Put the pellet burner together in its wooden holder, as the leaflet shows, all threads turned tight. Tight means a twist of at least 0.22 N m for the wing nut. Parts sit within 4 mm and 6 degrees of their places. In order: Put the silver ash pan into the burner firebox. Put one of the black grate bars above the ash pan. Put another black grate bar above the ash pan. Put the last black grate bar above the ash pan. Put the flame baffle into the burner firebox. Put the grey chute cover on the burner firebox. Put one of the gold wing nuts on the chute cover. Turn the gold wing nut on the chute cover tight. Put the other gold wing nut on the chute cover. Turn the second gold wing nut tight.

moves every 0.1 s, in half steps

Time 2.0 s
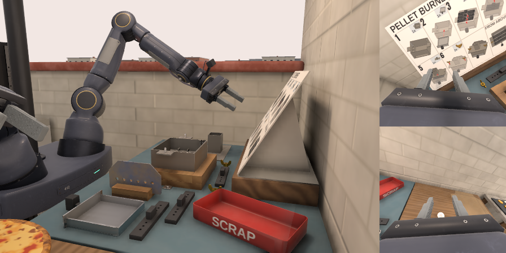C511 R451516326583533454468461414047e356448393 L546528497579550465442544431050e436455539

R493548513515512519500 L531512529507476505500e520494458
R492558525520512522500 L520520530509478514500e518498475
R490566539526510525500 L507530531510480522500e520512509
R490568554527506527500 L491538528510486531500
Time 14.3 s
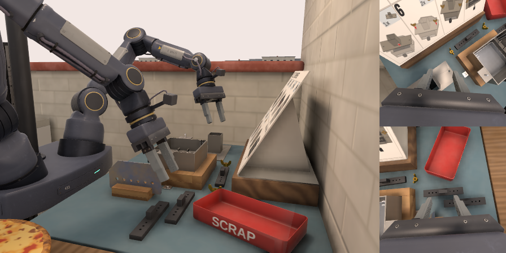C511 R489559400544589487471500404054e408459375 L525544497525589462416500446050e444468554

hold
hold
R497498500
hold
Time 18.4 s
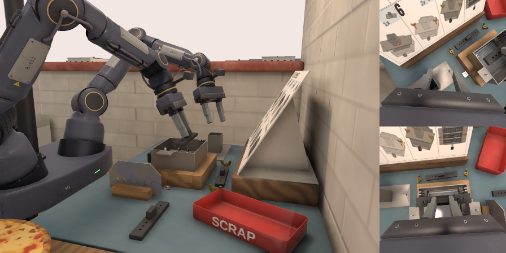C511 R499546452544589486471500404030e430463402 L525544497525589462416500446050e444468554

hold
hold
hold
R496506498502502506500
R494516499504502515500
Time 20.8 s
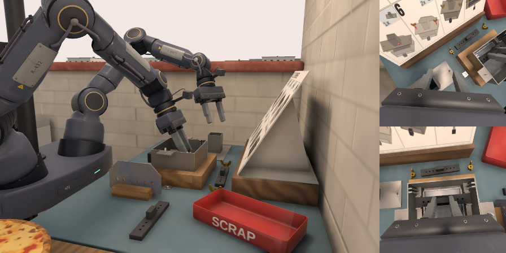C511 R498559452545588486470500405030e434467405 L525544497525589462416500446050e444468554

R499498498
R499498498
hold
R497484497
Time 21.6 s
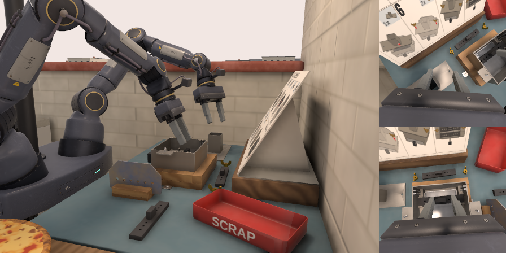C511 R498550451544588486470500405042e429462401 L525544497525589462416500446050e444468554

R463462419
R457482406
R456492402
R456498402
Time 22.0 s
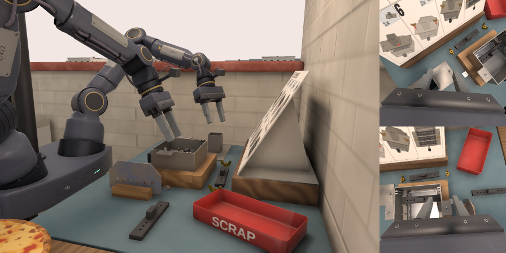C511 R490544433545588486470500404050e414456388 L525544497525589462416500446050e444468554

R457504403
R457510403
R457514403
R459518402
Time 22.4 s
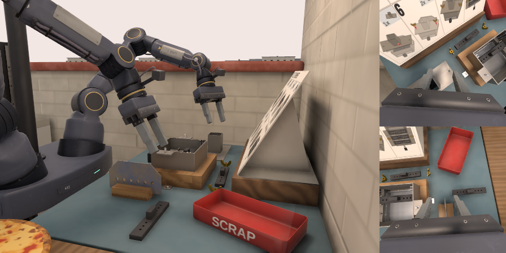C511 R482545413545588486471500404054e399453380 L525544497525589462416500446050e444468554

R460524403
R464532408
R469540414
R481544435
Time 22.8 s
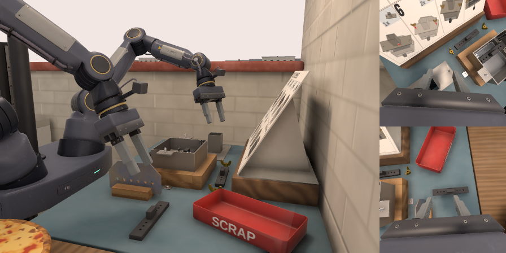C511 R474551393545588486471500404054e389452377 L525544497525589462416500446050e444468554

R496548460
R503536482
R502516496
R498502501500502497500
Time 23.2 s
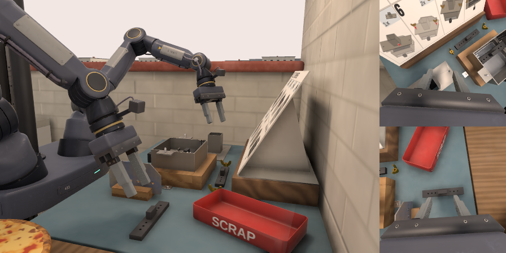C511 R474560385544589486470500404054e393454375 L525544497525589462416500446050e444468554

hold
hold
R499498498
R505510496
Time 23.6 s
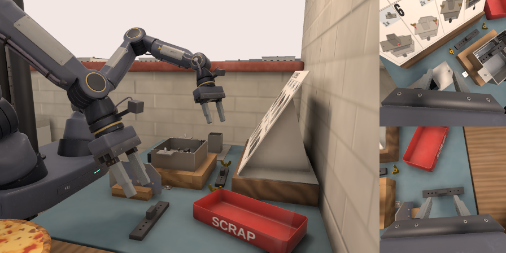C511 R473560386545588486470500405054e393454375 L525544497525589462416500446050e444468554

R516532492500498500500
R524546491e553528480
R522546492
R516538495500500500460
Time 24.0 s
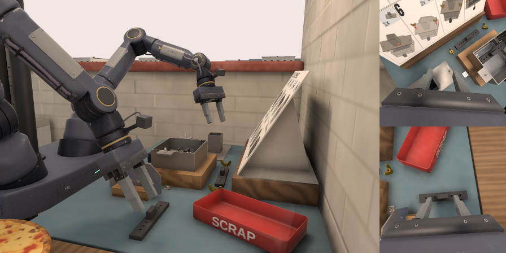C511 R477567384545588486471500404054e402459372 L525544497525589462416500446050e444468554

R512528496500500500460
R507516497500500500460
hold
hold
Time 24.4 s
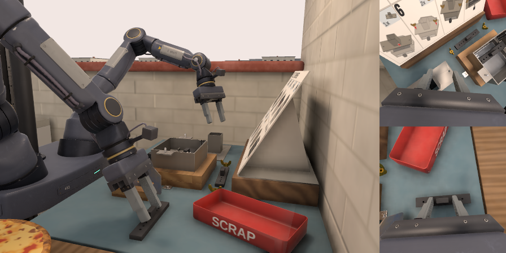C511 R480572383545588486471500404040e407461371 L525544497525589462416500446050e444468554

R497498500500500500460
hold
hold
hold
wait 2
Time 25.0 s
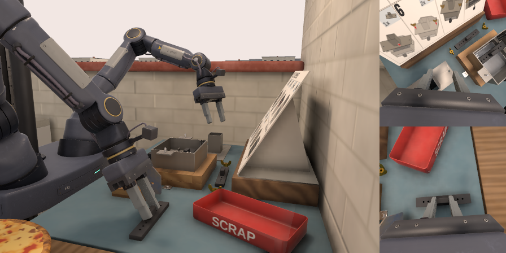C511 R480572383545588486471500404030e407461371 L525544497525589462416500446050e444468554

R498478501
R498456501
R501430507
R500412516
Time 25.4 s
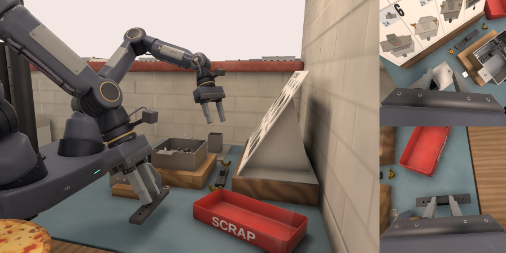C511 R480562384544589486471500404030e401458372 L525544497525589462416500446050e444468554

R503404529
R505404545
R509416562
R512428575
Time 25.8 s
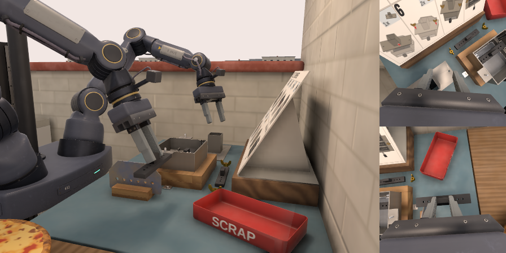C511 R482543395544589486471500404030e392453376 L525544497525589462416500446050e444468554

R514444587
R514456597
R515470604
R513482605
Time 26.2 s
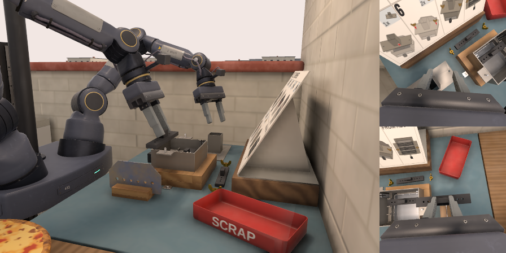C511 R485536415544589486471500404030e399453381 L525544497525589462416500446050e444468554

R513494605
R515500607
R515508604500498500500
R514514602
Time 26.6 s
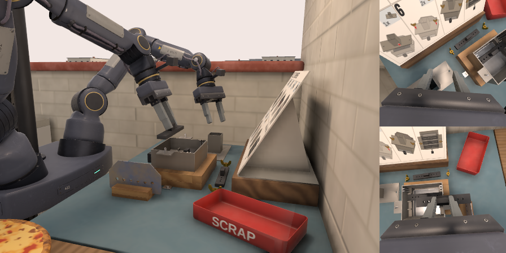C511 R488537438544589486471499404030e413455390 L525544497525589462416500446050e444468554

R512522594
R510528585
R505532557
R502530532
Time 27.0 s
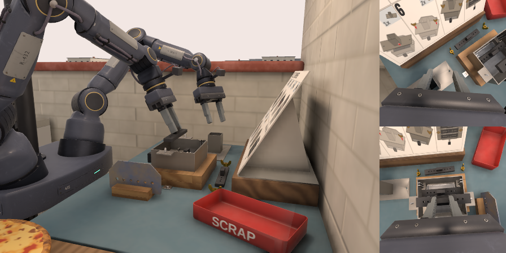C511 R491544454544589486471499404030e424459401 L525544497525589462416500446050e444468554

R499518511
R497504503
hold
hold
R499506498502500506500
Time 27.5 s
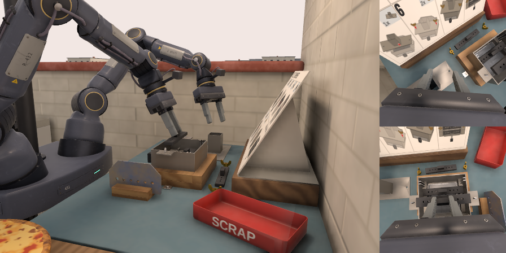C511 R491545455544589487472500404030e426460403 L525544497525589462416500446050e444468554

R499518498506500513500
R499532498507502518500
R499542498508502519500
R497544500505500516500
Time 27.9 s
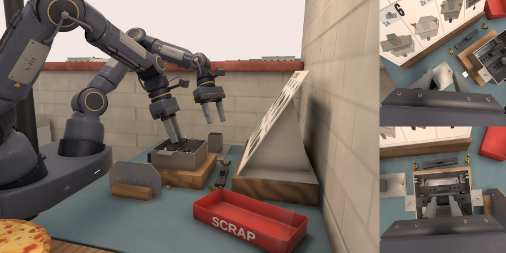C511 R491552455533594490471500404030e431465402 L525544497525589462416500446050e444468554

R499538498503498510500
R500520497501500504500
R502506496502500499500
R499502498498500488500
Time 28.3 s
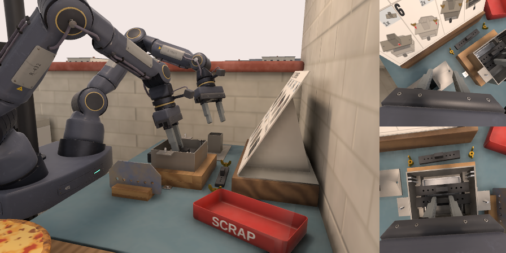C511 R492558455529595492471500404030e434468401 L525544497525589462416500446050e444468554

R494502499494500479500
R494504499493500475500
R493502501494500479500
R494500499497500487500
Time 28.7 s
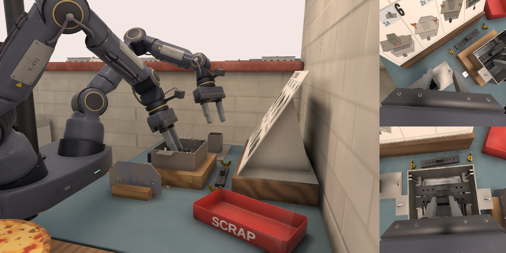C511 R491559455543589487471500404030e431464406 L525544497525589462416500446050e444468554

hold
hold
R497500500500500500512
hold
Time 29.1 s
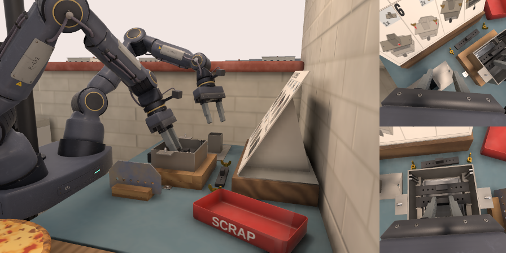C511 R491559455545588487471500404030e431464406 L525544497525589462416500446050e444468554

hold
hold
R496494498 L498498494500498500504
R496470498 L495502475504486505500e512500490
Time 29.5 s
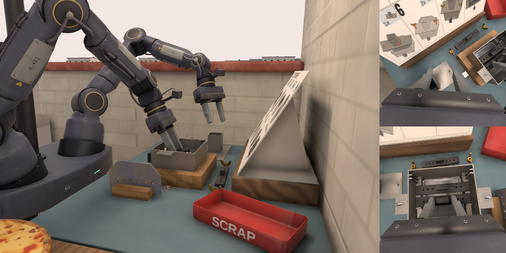C511 R491559455545588487471501404042e431464406 L525544496525589462416500445050e444468554

R493446495 L495504453508474507500e524496473
R468440480501500502500 L494508433512470508500
R439452460501500504500 L495510421512470508500
R427462436501500504500 L493510415510468510500
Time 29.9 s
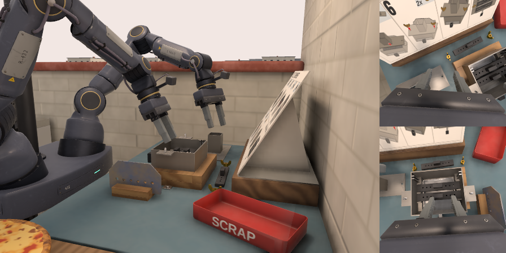C511 R486549452544589488471501404042e422458400 L525546486526593472427500432054e451467545

R433472418501500507500 L494510417508468509500
R443476405501500507500 L493512415509468511500
R455478400502500506500 L493514415509468511500
R465480394502502506500 L492516414507468512500
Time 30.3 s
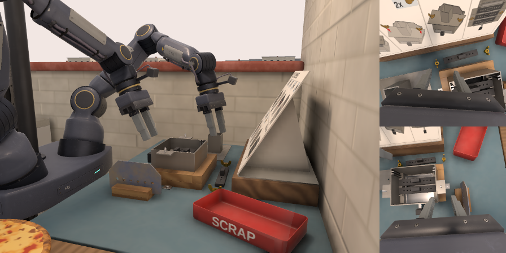C511 R473543432540591489471501404042e404452387 L524549466523596486447500415054e461468531

R477480392501502507500 L493518415504468512500
R496482397501500507500 L494522420504468512500
R514484406501500507500 L495526427504470512500
R532490435501500507500 L497534448505476509500
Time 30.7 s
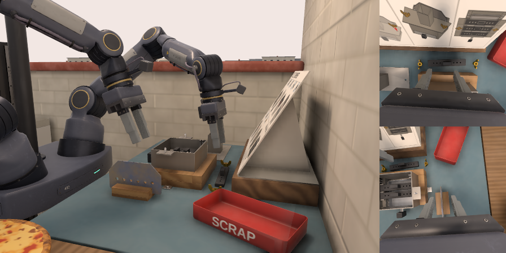C511 R472539410536593490471501404042e390451380 L523554449516599494468499405054e470474514

R542494469502500506500 L499536470502482506500
R529498492 L500522490
L499506498
L497498503500500500500
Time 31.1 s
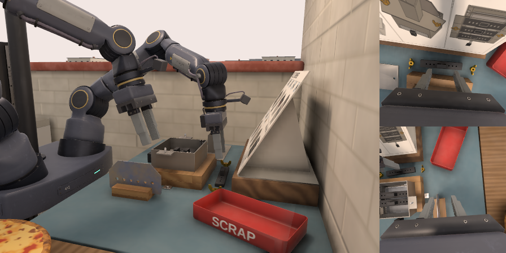C511 R478539406533594491471501404042e394453379 L523559445514599496476500403054e473477509

hold
hold
hold
hold
R500498503
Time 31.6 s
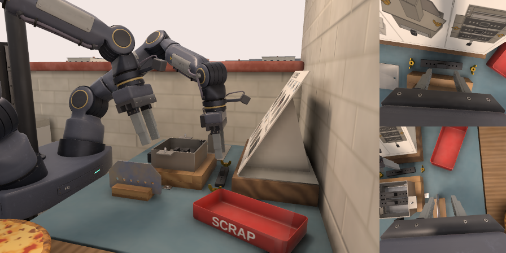C511 R478539406533594491471501404042e394452379 L523559445513599497476500403054e473477509

R498498504
R498498504
hold
hold
hold
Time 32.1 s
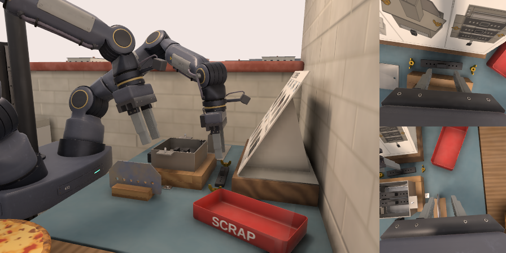C511 R478539407533594491471501404042e394452379 L523559445513599497476500403054e473477509

L501524502
L505548503
L508556504
L507548502500500500460
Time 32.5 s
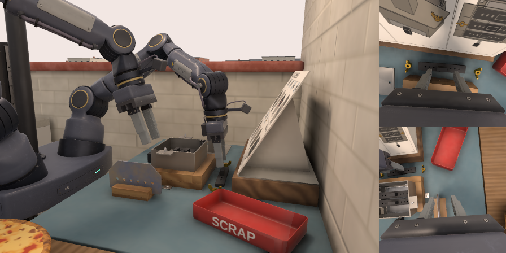C511 R478539407533594491471501404042e394453379 L524567445513599497476500403054e475480508

L503538500500500500460
L502528499499500498460
L502514499
L498502501500500500460
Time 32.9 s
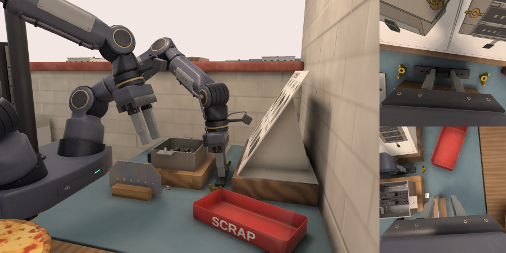C511 R478539407533594491471501404042e394452379 L525573445514599496476500403030e477483507

L498498501500500500470
hold
hold
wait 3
L498476501
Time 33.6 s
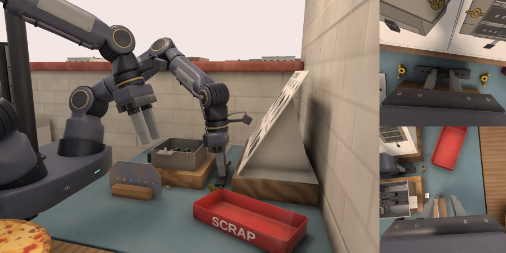C511 R478539406533594491471501404042e394452379 L525573445513599497476500403030e477483507

L496454501
L490426500500502500500
L483408504
L469400507500502500500
